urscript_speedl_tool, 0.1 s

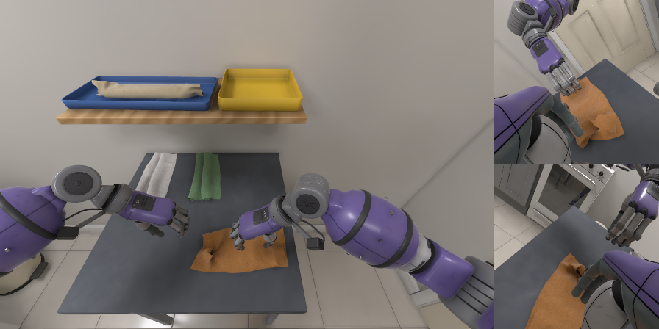R 18 495 204, 0 100 0, -100 0 0, 48, tips 15 15 124, 21 78 125, 4 78 125, -13 79 121. L -195 462 221, 9 100 2, -100 9 -4, 35, tips 15 -22 124, 21 -72 125, 4 -72 125, -13 -73 122. Base. Head 0 45. Camera 560, 0 70 71, 100 0 0

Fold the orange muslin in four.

speedl(in_tool([-0.024, 0.073, 0.011, 0.00, 0.00, 0.00]), a=5) # right
rq_move(127) # right
set_thumb([0.000, 0.000, 0.000]) # right
set_index([0.000, 0.000, 0.000]) # right
set_middle([0.000, 0.000, 0.000]) # right
set_ring([0.000, 0.000, 0.000]) # right
speedl(in_tool([-0.071, 0.091, -0.058, 0.13, -0.10, 0.01]), a=5) # left
rq_move(166) # left
set_thumb([-0.001, -0.031, 0.000]) # left
set_index([0.002, 0.020, -0.005]) # left
set_middle([0.000, 0.000, 0.000]) # left
set_ring([0.000, 0.000, 0.000]) # left
set_base([0.000, 0.000, 0.00])
set_head([0.00, 0.00])
